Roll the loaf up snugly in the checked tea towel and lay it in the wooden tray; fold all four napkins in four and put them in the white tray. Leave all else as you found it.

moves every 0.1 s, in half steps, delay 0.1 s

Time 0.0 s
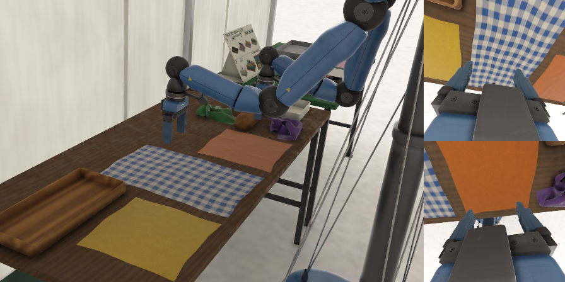C523 R561667714500600500538500593094e635633694 L481663635500600500538500593094e555617609

hold
R499502516500490500500
R497506542500474500500
R497510558500466500500
R495510562500464500500
R495510562500464500500
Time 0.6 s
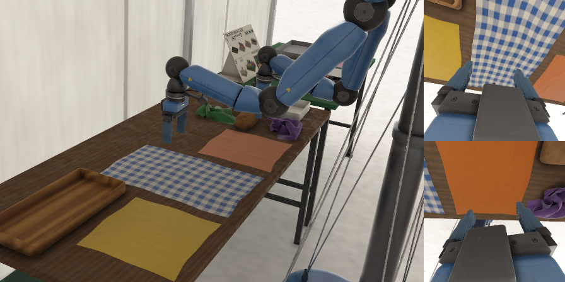C523 R560669725500600500515500599094e632632697 L481663635500600500538500593094e555617609

R497510561500464500500
R497510561501462502500
R497508561503462500500
R497508561502464499500
R497510561500464500500
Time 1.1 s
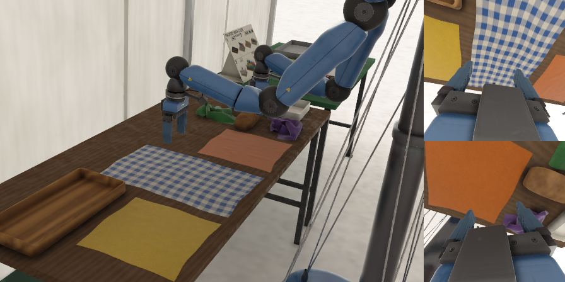C523 R559672742500600500480500598094e626631703 L481663635500600500538500593094e555617609

R494510561501464502500
R495510559501464502500
R497510561500462500500
R497508561502462499500
R497508561503464500500
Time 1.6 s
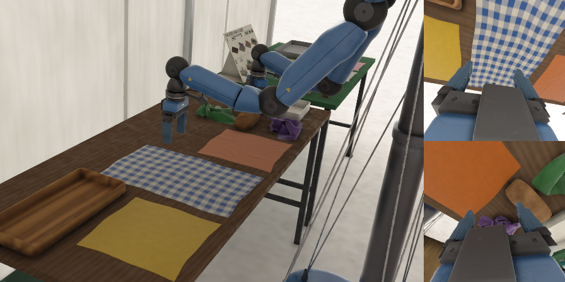C523 R558675760500600500447500585094e620628711 L481663635500600500538500593094e555617609

R497510561500464500500
R494510561500464500500
R495508559501464502500
R497508561501462502500
R497510561500462500500
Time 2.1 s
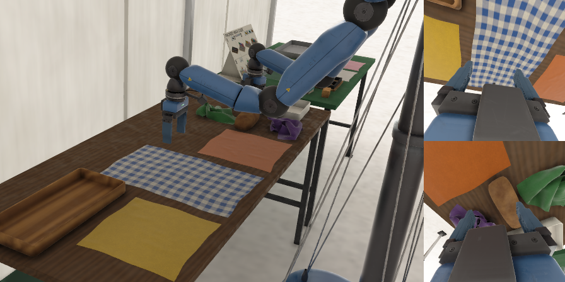C523 R556678777500600499420500561094e614623721 L481663635500600500538500593094e555617609

R497510561502464499500
R497508561503464500500
R496504544501474502500
R499502518500488500500
hold
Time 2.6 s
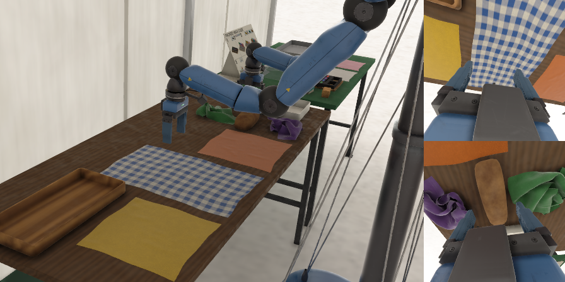C523 R556680789500600499407500538094e609616731 L481663635500600500538500593094e555617609

hold
hold
hold
R502526499500502500500
R503552498
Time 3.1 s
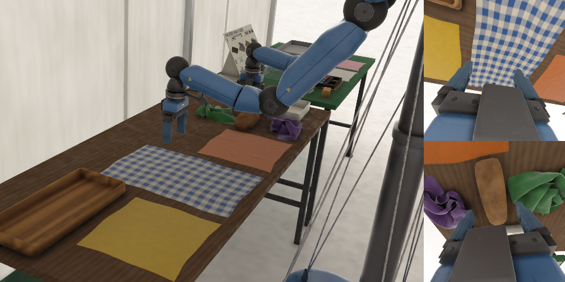C523 R556682789500600500408500538094e609616730 L481663635500600500538500593094e555617609

R503556498
R502550499
R502546499
R502542499
R500536500
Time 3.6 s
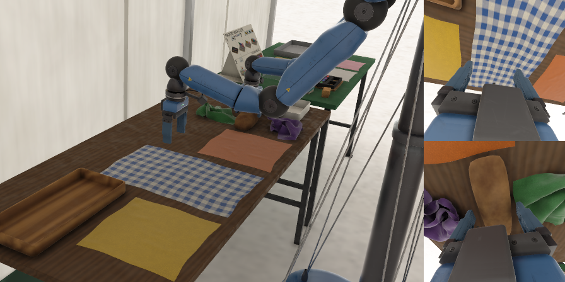C523 R556696789500600500408501538094e608614732 L481663635500600500538500593094e555617609

R500534500
R500532500
R500526500
R500514500
hold
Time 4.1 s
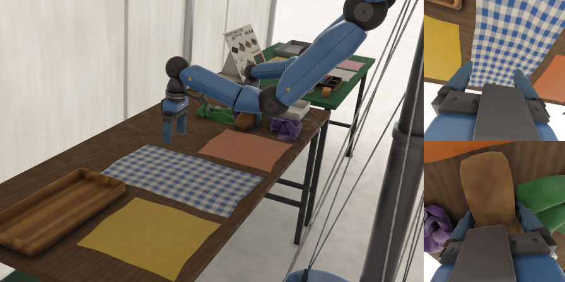C523 R556704789500600500408500538094e605611736 L481663635500600500538500593094e555617609

hold
hold
hold
R502500499500502500497
hold
hold
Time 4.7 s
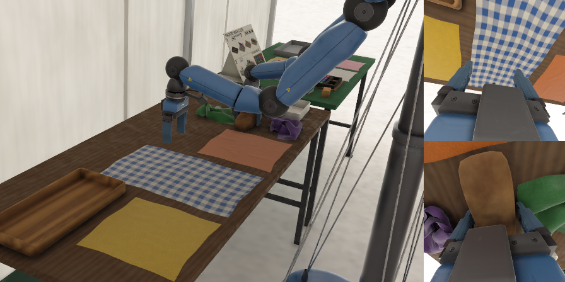C523 R556704789500600500408500539094e605611735 L481663635500600500538500593094e555617609

hold
R500498500500500500497
hold
R500500500500500500497
R500500500
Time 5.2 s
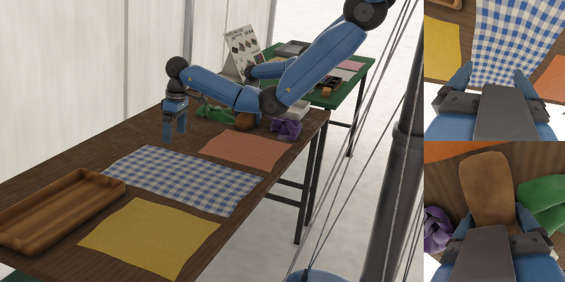C523 R556704789500600500408500539085e605611735 L481663635500600500538500593094e555617609

R500500500500500500497
hold
R500498500500500500497
hold
R502500499500500500497
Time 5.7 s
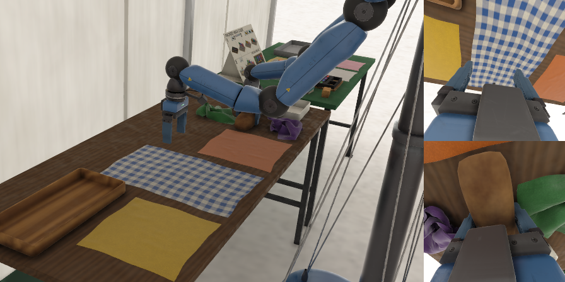C523 R556704789500600500408500539079e605611736 L481663635500600500538500593094e555617609

R502500499
R502500499500500500497
hold
hold
R500470497 L519504498501500502500
R501440494 L539508498502502506500
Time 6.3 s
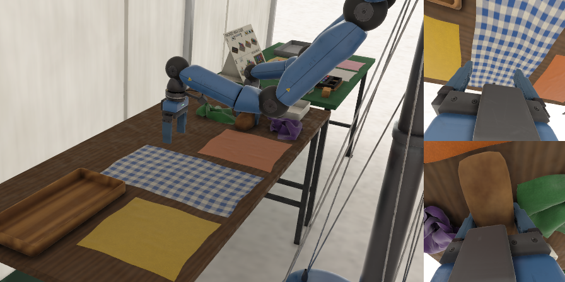C523 R556703788501600500408501539077e606613734 L481663635500600500538500593094e557618608

R501432494501500502497 L546510497503502508500
R500444487 L545510496502500506500
R496458475 L545512496502500506500
R491472462 L543514497502502506500
R483484442 L542514498502502506500
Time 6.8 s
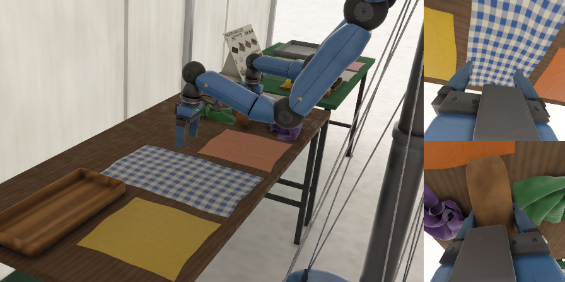C523 R556690784500600500408500539075e611619726 L493666635493600502539500592094e571626604

R476486427 L542512498502502506500
R476488417 L543512497502502506500
R475492413 L545512496504500505500
R474494414 L545512496504500505500
R473496412 L543512497502502506500
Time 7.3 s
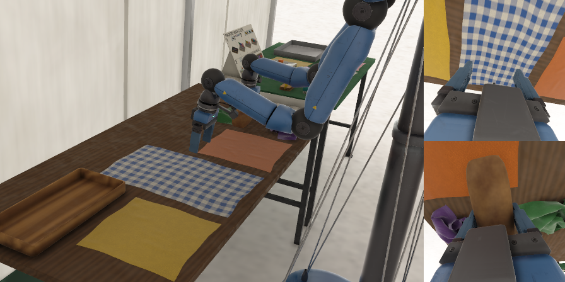C523 R549687763500600500408500539075e614625714 L505670634488599505540500592094e585631600

R470498409500502500500 L542512498502502506500
R468500403 L543512497502502506500
R467498399 L543512497502502506500
R466498395498502501500 L543512497502500506500
R466498395 L543512497502500506500
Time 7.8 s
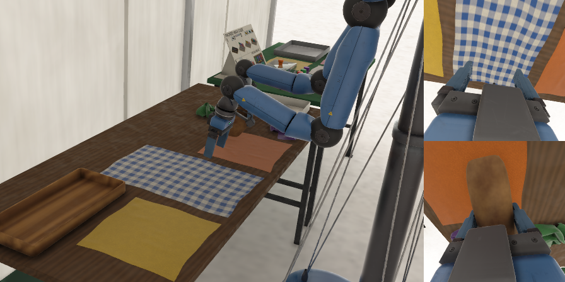C523 R541687736500600500408500540075e614627703 L517673634482598507541501591094e599633594

R465498396500502500500 L543512497502502506500
R464498399 L542510498504502505500
R465498403498502501500 L542510498504502505500
R467500409 L544512499502502506500
R471500416500502500500 L543512497502500506500
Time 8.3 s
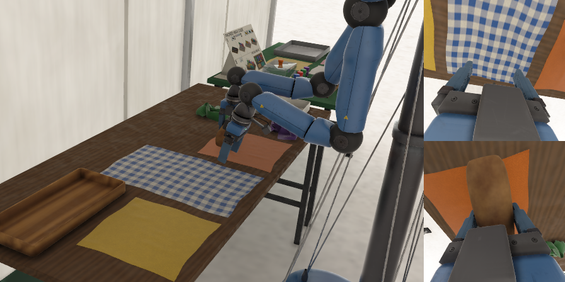C523 R531688708500600500409500542075e610626695 L529676633477597509543501590094e612633587

R474498427 L543512497502500506500
R475498436498502501500 L543512497502502506500
R478500446 L544512499502502506500
R481500456 L544512499502502506500
R485502464 L543512497502502506500
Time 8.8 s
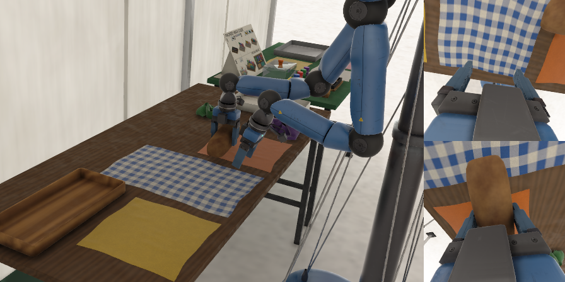C523 R525689689500600500410500544075e604624690 L541680633471595511543503590094e622631578

R487502470500502500500 L539510498504500505500
R494500482 L524506499502500503500
hold
hold
hold
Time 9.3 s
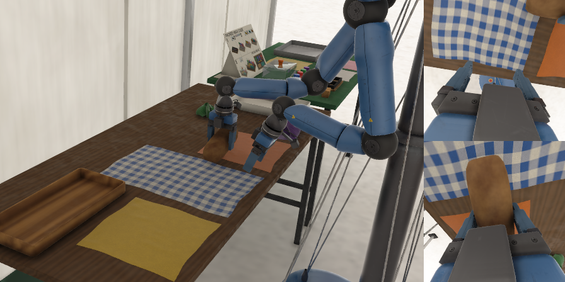C523 R522690684500600500411500545075e602623688 L547682632468594513544503590094e626629572

hold
B500501500
B501507500
B503518500
L499500496 B506532500
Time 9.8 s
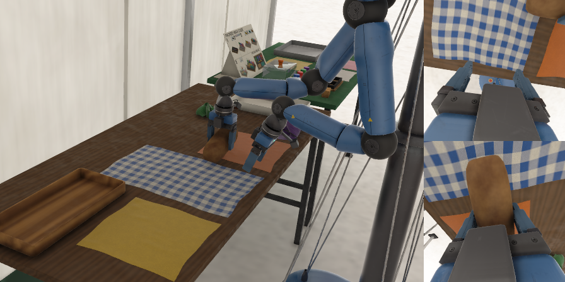C523 R522690683500600500411500545075e600623686 L546682631468594513544503590094e624629569

B508543500
B509550499
B509553499
B509554500
B508550500
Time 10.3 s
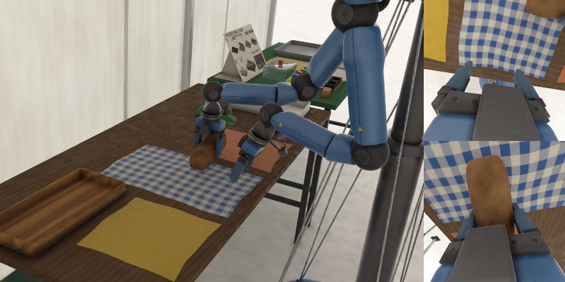C523 R507690660500600500411500545075e585623662 L532682608468594513544502590094e610629546

B507542499
B506532499
L504498505 B504521500
B502509500
hold
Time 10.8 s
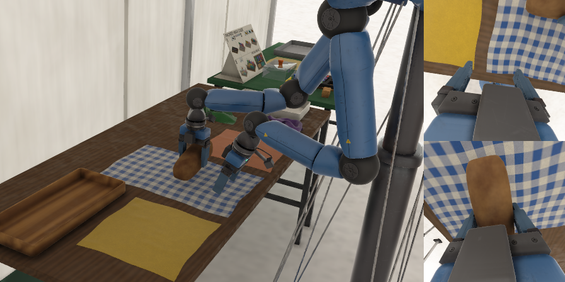C523 R497690644500600501411500545075e577623649 L522682592469594513544502590094e601629532

hold
hold
hold
hold
hold
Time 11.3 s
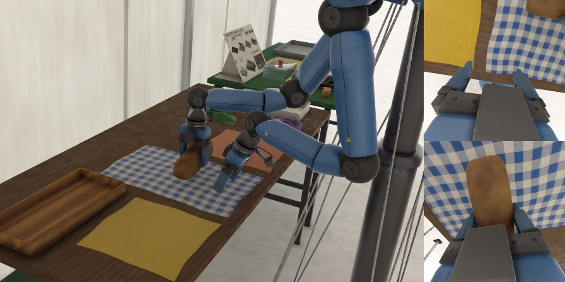C523 R498690646500600500411500545075e577623649 L523682594468594513544503590094e601629533

hold
hold
hold
R503514500
R502532499
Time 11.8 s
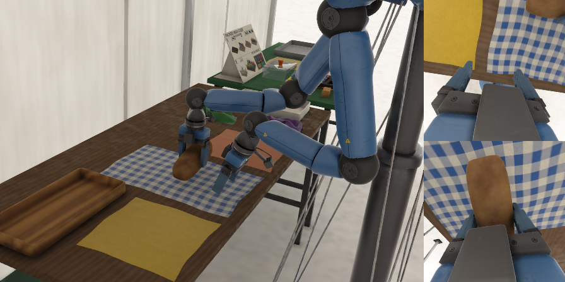C523 R497690645500600500411500545075e577622649 L522682593468594513544503590094e601629533

R500534497500498500500
R499528498
R500524500
R503520500
R503516500
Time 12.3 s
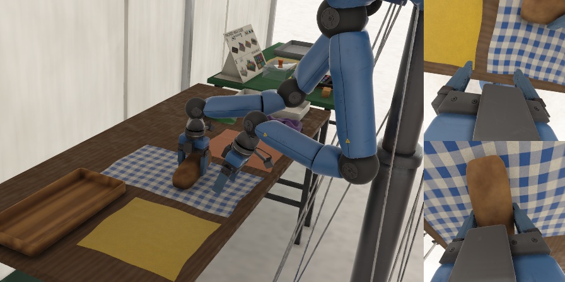C523 R497700645500600500410500544075e575622649 L522682593468594513544502590094e601629533

R500514500
R499510498
R500506500
hold
hold
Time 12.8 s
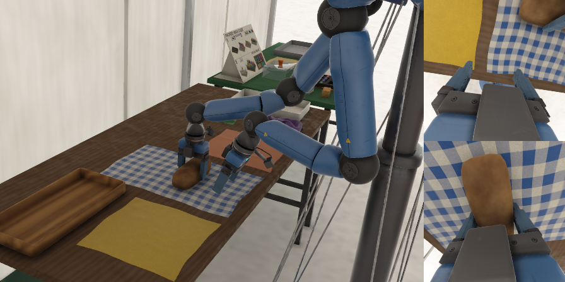C523 R498703645500600500410500544075e574621649 L522682593468594513544502590094e601629533

hold
R502506499500500500519
hold
hold
hold
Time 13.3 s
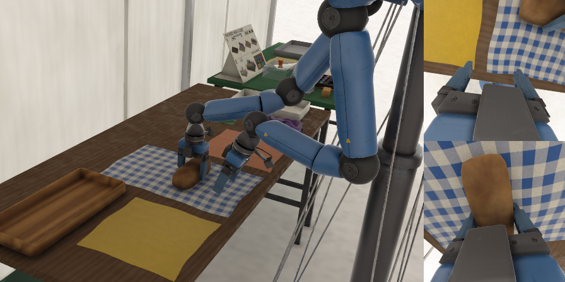C523 R497703645500600500410500544075e574621649 L522682593468594513544503590094e601629533

hold
hold
hold
hold
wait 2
R500462500
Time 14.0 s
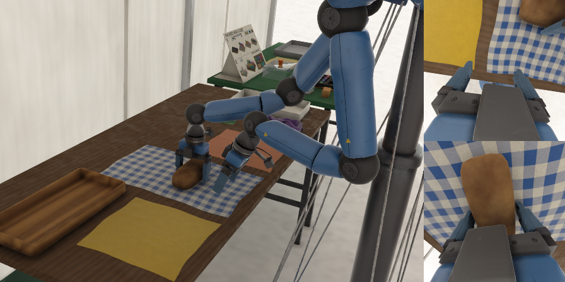C523 R498703645500600500410500544094e574621649 L522682593468594513544502590094e601629533

R500428500
R500430500
R503448500500502500500
R510464503500514503500
R519478505502528506500
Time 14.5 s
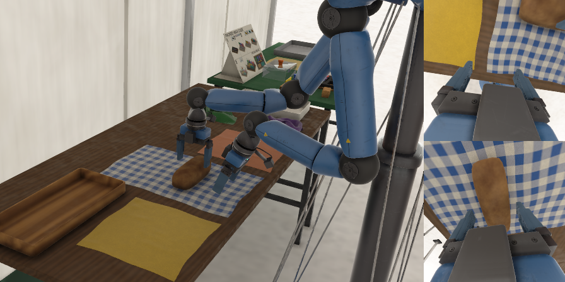C523 R498688645499600500412499548094e579624649 L522682593468594513544502590094e601629533

R535488506501534507500
R549490508501534507500
R559490510501534507500
R563492509502534509500 L500500500500500500494
R560496509502534509500 L500500500
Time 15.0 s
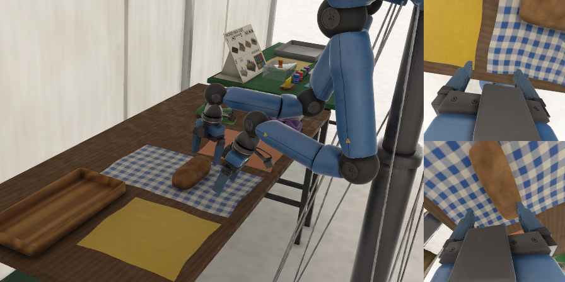C523 R512685647491600503433492574094e597631650 L522682593468594513544502590094e601629533

R556498507501532507493 L501502502500500500488
R549500505499532506500 L501504502
R544502504498532507486 L501506502500500500494
R541504504496532508500 L503508500
R541506504495534509494 L504510502502500499494
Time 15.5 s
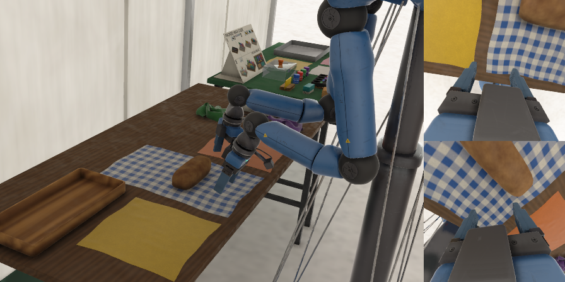C523 R525685649485599505460489591080e614633651 L522683593468594513544502590076e601629532

R542508503496534511500 L505512504
R541510504497532510493 L502514503500500500494
R540512502496532508500 L502516503
R538514501496532508493 L504518505502500499494
R538516501496532508500 L505520504
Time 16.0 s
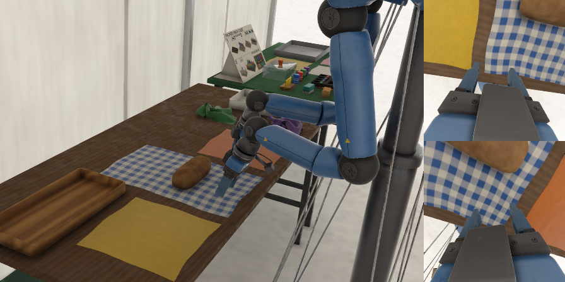C523 R537688650478597507492491599060e629633652 L524688594469594514544501590058e601629532

R538516501495532509493 L505520504501500502494
R537518502496532511500 L506522505
R537522502497532510494 L506522505500500500494
R536524500496532508500 L506522505
R536526500496534508493 L505524506502500499494
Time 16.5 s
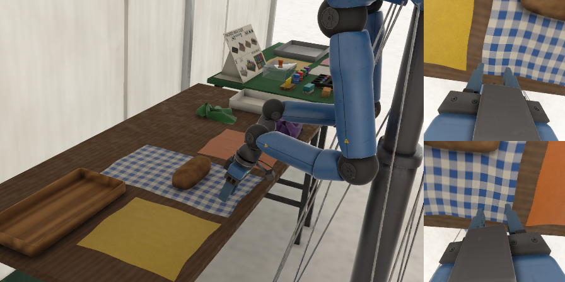C523 R547694650472595511524496597047e642631654 L525694596469594514544501590046e600629531

R534528499497534510500 L505526506
R532526498497530510500 L505524506
R520516500496518505500 L505514504
hold
L500500500
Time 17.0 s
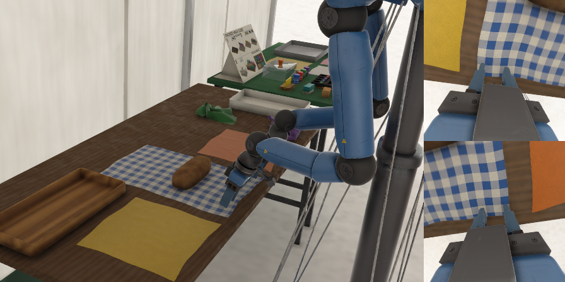C523 R554699650469594515544500590040e649629657 L526699597469594515544500590040e599629531

R499500498
hold
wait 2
R499500498
hold
hold
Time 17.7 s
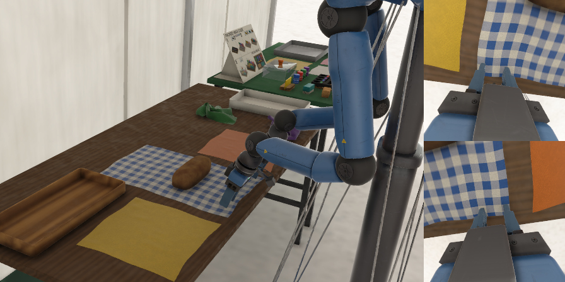C523 R553699650469594515544500590040e648629657 L526699597469594515544500590040e599629531

hold
R502510499 L502512499
R504522499 L500522497
R503524500 L500522497
R500518500 L500518500
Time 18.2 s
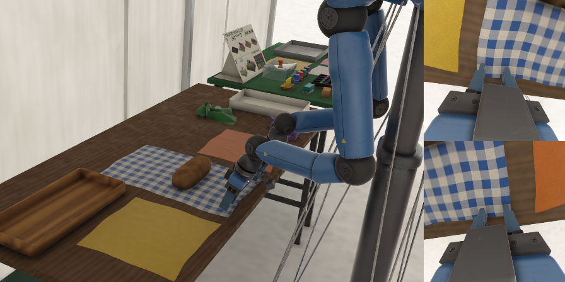C523 R554703649469594515544500590040e648629657 L526702597469594515544500590040e599629532

R500512500 L500514500
R502510499 L500510500
R500508500 L502508499
L502506499
hold
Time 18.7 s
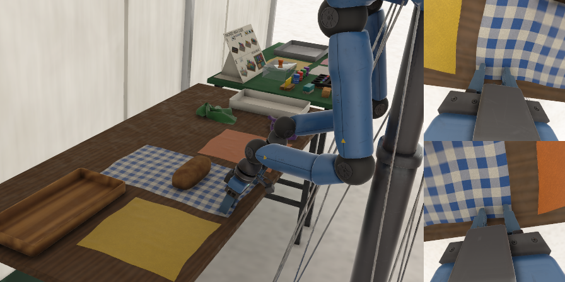C523 R554704649469594515544500590040e647629657 L526704597469594515544500590040e598630532

R501506502
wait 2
R502506499500500500490 L501506502500500500490
R500504497500500500490 L502504503500500500490
R499504496499500498490 L502504503499500498490
R498504494 L502504503
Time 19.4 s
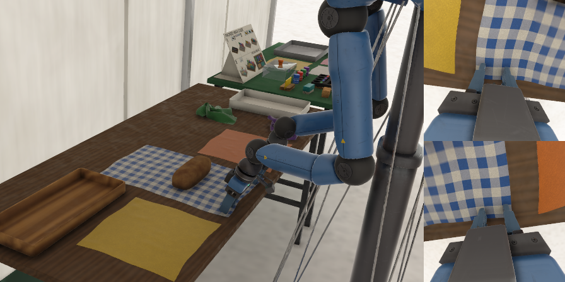C523 R554704649469594515544500590039e647630657 L526704597469594515544500590031e598630532

R498504494500500500490 L502504503500500500490
R499504496500500500490 L502504503500500500490
R498504497500500500490 L502504503499500498490
R498504497500500500490 L502504503499500498490
R499504496499500498490 L502504503500500500496
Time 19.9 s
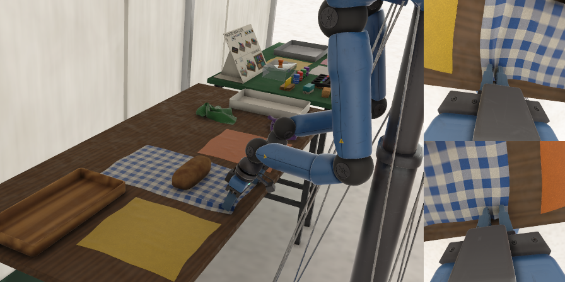C523 R553704648469594515544500590020e646630658 L527704598469594515544500590010e597630532

R499504496499500498490 L502504503500500500495
R499504496500500500494 L502504503
R499504496500500500495 L502504503
hold
hold
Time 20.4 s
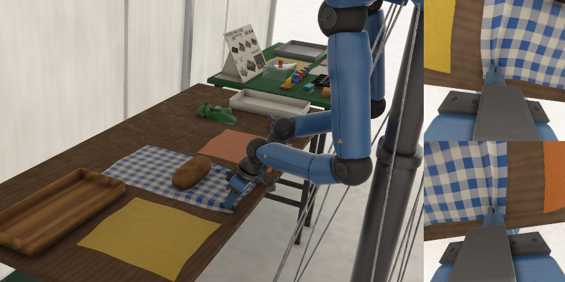C523 R552704646469594515544500590003e645630658 L527704599469594515544500590003e596630532

hold
R503494500 L503494500
R506486498 L506486498
R508482497 L508480497
R512480496 L512480493
R519480492501500502500 L519480488501500502500
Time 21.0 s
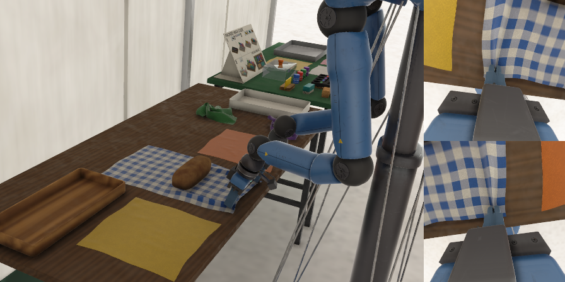C523 R553701646469594515544500590003e647629659 L529701599469594515544500590003e598629530

R527480486502500503500 L525480486502500503500
R537482482504500505500 L534482481502500506500
R542484480504500505500 L540482479502500506500
R542482480504500505500 L544482479502500506500
R541480481501500504500 L540482479502500506500
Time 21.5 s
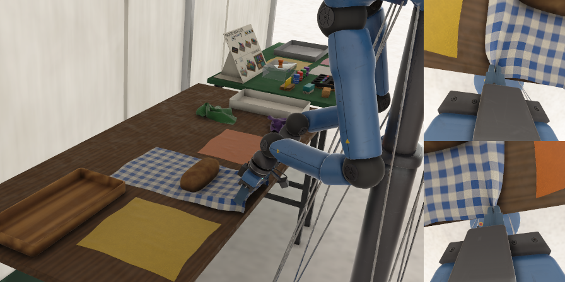C523 R563696641465592517544500590003e652626669 L537696594465592517544500590003e601624517

R532478485501502504500 L531478484
R519474492504502505500 L518474491502500503500
R504466499 L503466498
R491458505 L491458502
R482452509 L482452509
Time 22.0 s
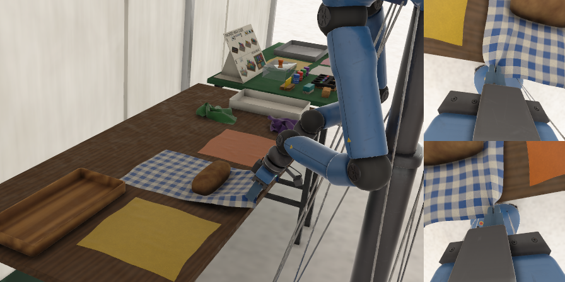C523 R568688639462590519544500590003e653624676 L543688592462591519544500590003e600621511

R475448514 L474448512
R468448517499500498500 L467448516499500498500
R460452521498500494500 L460452521498500497500
R450456526498500494500 L448456525496500495500
R444460528498500494500 L444460526495500494500
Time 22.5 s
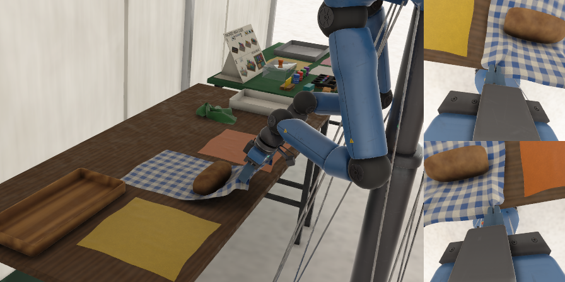C523 R559675644464592517544500590003e652627664 L534675596464592518544500590003e601627523

R462476519 L462476517
R488492507
hold
hold
L502498499
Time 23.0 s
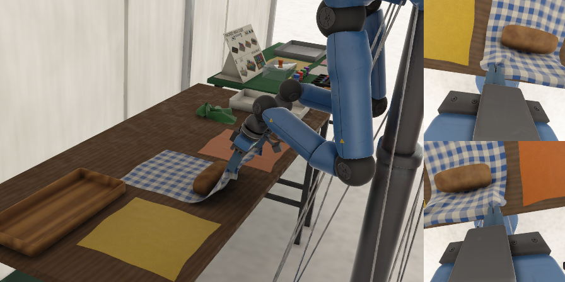C523 R552670647466593516544500590003e648629659 L527670599467593516544500590003e598629529

hold
hold
hold
hold
hold
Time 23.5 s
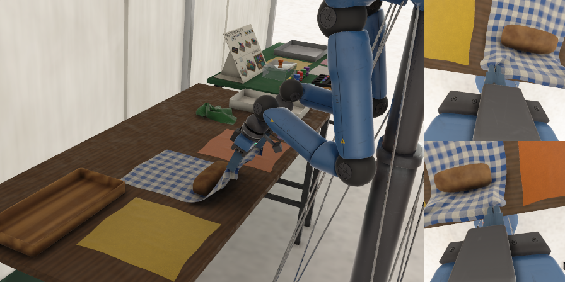C523 R552670647466593517544500590003e648629659 L527670599466593516544500590003e598629529

R469490516497500492500 L469490516497500492500
R436482532492500483500 L438484531493500485500
R425486538491500482500 L424486536491500482500
R427494536492500481500 L427494536488500481500
R435502533491500479500 L433502534488500479500
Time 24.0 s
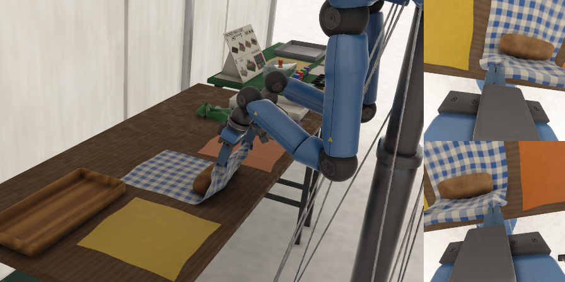C523 R540668653477597511544500590003e627634652 L515668605477597512544500590003e582634549

R442508530488500479500 L439508529488500479500
R446516529488500479500 L445516527488500479500
R448522528490500477500 L450522526488500479500
R453528524490500477500 L454526523488500479500
R459530519490500477500 L459530519488500479500
